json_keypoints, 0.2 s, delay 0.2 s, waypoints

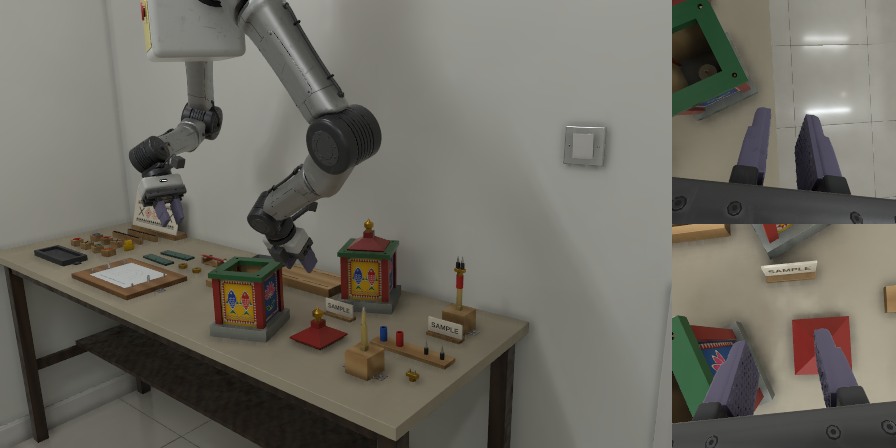R 202 -62 186, 48 35 -80, 59 -81 0, 48. L -72 65 293, 19 -56 -81, -95 -32 0, 24. Base. Camera -146 -1347 610, 31 92 -24, 94 -33 -3
{"right": {"points": [144.5, -104.0, 282.7, 182.3, -34.4, 186.3, 222.4, -89.6, 186.3]}, "left": {"points": [-94.8, 131.8, 390.5, -93.0, 57.9, 293.4, -51.3, 71.8, 293.5]}, "base": [0.0, 0.0, 0.000]}

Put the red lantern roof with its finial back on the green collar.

{"right": {"points": [164.4, -126.2, 248.4, 207.6, -59.2, 152.4, 243.6, -117.2, 152.4]}, "left": {"points": [-95.8, 131.8, 390.5, -93.4, 58.1, 293.3, -51.9, 72.5, 293.4]}, "base": [0.0, -0.1, 0.000]}
